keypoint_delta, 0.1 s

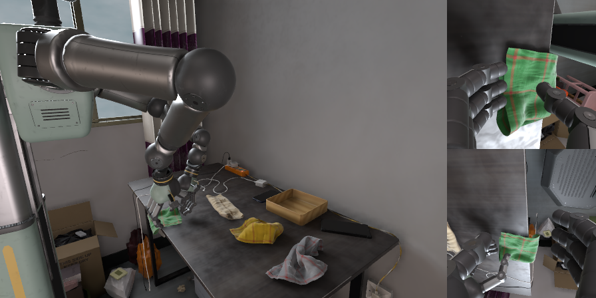R -191 391 737, -2 94 33, -83 17 -54, 71, tips 0 -45 145, 23 44 147, 0 44 146, -23 44 147. L -207 473 932, -37 89 -27, -79 -45 -41, 34, tips 0 27 145, 23 -25 147, 0 -25 147, -23 -25 147. Base. Camera 1255, -1 23 97, 100 4 0

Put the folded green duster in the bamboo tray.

R500500500504499502496501497t500500500i500500500m500500500r500500500 L501484501497499497504503501t500500500i500500500m500499500r500500500 B500500500
